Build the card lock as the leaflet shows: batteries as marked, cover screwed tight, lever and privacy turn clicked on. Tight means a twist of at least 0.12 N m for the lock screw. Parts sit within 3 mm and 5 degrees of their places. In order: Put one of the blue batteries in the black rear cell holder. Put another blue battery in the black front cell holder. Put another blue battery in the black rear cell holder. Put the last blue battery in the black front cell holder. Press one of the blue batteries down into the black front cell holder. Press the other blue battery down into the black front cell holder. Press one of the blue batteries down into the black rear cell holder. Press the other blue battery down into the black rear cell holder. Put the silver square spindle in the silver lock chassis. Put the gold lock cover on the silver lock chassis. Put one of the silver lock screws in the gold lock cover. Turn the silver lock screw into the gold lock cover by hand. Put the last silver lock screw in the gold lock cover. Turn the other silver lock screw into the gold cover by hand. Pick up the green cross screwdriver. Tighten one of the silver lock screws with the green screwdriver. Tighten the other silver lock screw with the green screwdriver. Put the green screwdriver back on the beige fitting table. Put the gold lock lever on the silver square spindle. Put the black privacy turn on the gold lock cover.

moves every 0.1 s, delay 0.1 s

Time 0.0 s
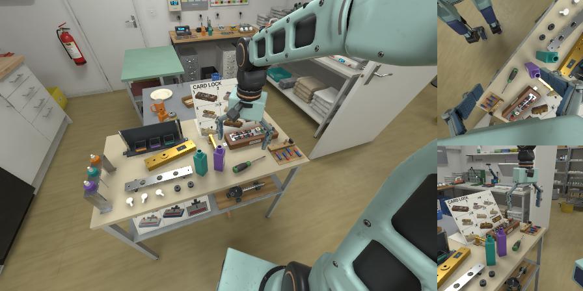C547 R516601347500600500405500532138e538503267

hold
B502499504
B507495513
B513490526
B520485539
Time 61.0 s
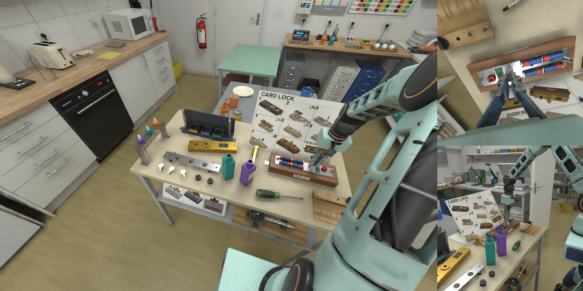C547 R606647361503600509405500532007e570523295

R500500500500500500540
R500499500500500500540
R500500501500500500532
R500500500
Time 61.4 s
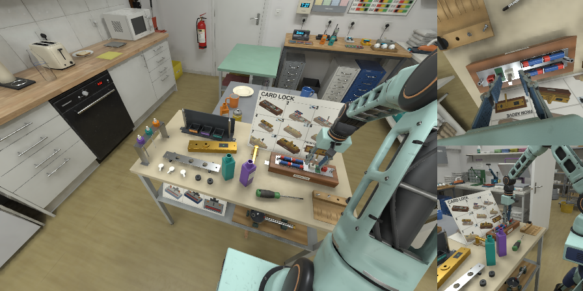C547 R606648361503600509405500532046e570524295

hold
R500497500
R500492500
R499483500
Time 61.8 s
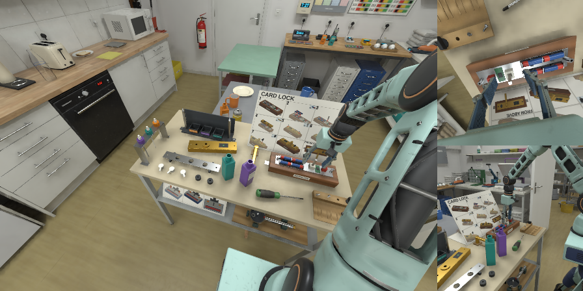C547 R606647361503600509405500532071e570523295

R497473501500501500500
R487471505499504500500
R472477510499509500500
R458487514499513500500
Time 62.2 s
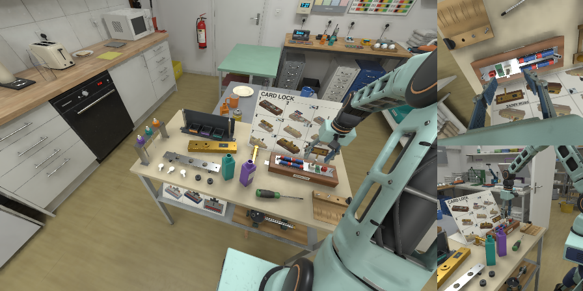C547 R603637362503600508406500534071e566519292

R449495517499515500500
R446499518499516501500
R445500519499517501500
R445500519499517501500
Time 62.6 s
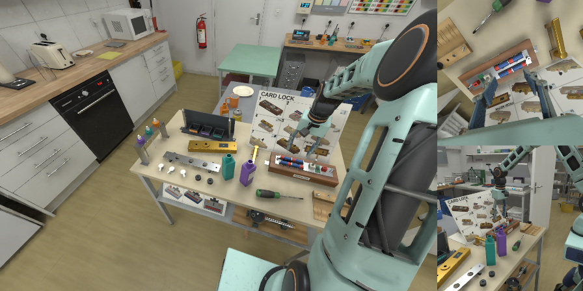C547 R586634368504600507414500551071e555517294

R444501518499517501500
R444501518499517501500
R445500518499517501500
R445500519499517501500
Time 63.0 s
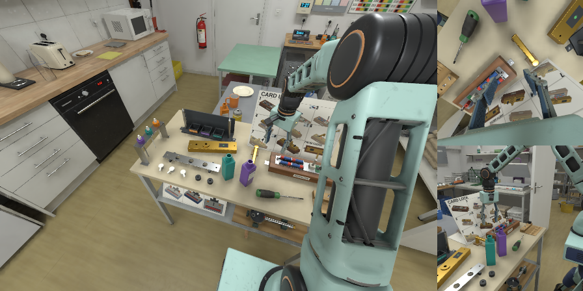C547 R561634376504600504430500572071e543519300

R445501519500517501500
R446500519500517501500
R444500519500517502500
R445501518500517502500
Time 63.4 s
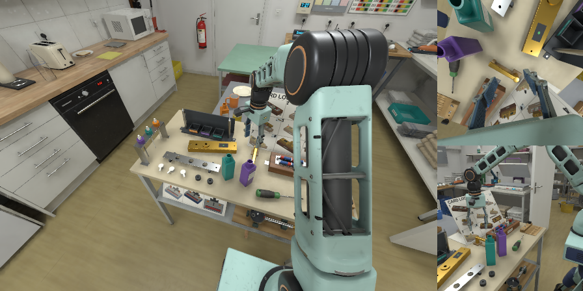C547 R534634386504600501455500589071e531525307

R445500519500517501500
R445500519500516501500
R445501519500517502500
R447505518501516502500
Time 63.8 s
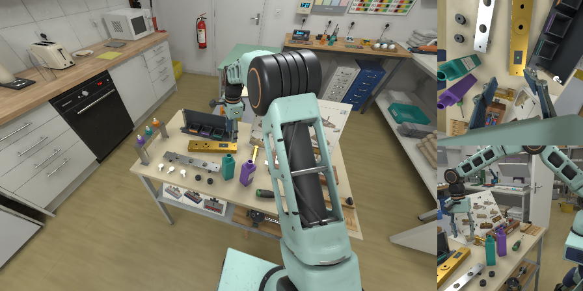C547 R509634395502600500479501598071e519534313

R453511516501514501500
R460523513500512501500
R472538510500509501500
R484541507501505501500
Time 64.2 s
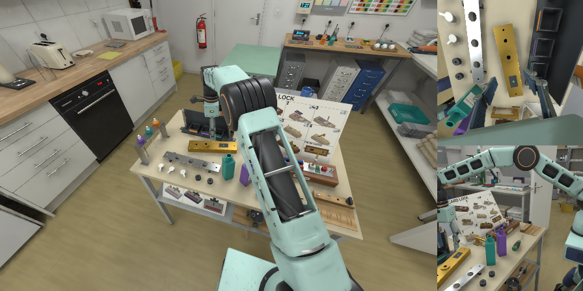C547 R488639402501600499501501600071e509548320

R492531504501502501500
R496517501501501501500
R499507500
R500501500
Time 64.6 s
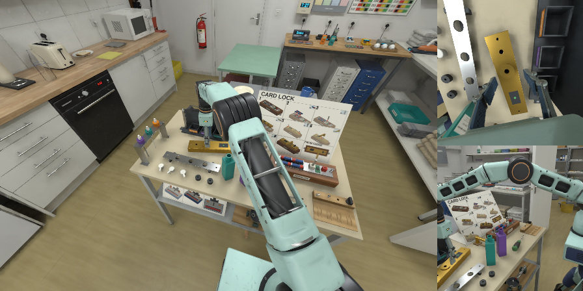C547 R483653404500600500506500600071e506557323

hold
hold
R500504498
R500509496
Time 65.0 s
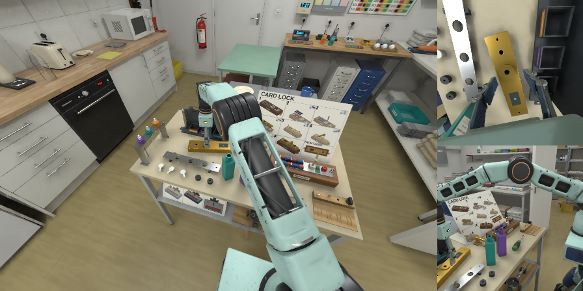C547 R483653404500600500506500600071e506556323

R500516497
R500521498
R500519499
R500512500
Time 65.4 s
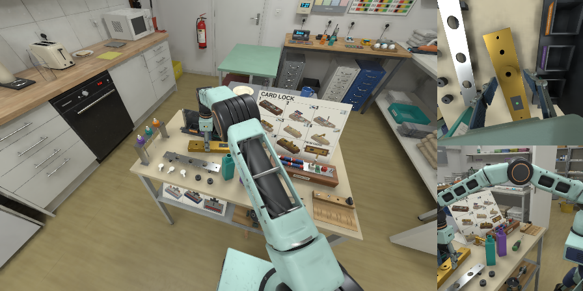C547 R483658403500600500506500600071e505558324

R500506500
hold
hold
hold
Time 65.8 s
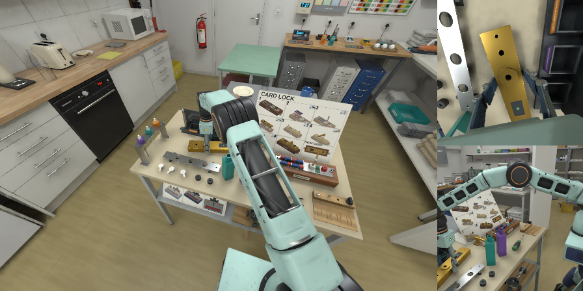C547 R483663402500600500506500600071e505560324

R500500500500500500460
R500500500500500500460
R500500500500500500460
R500500500500500500460
R500500500500500500490
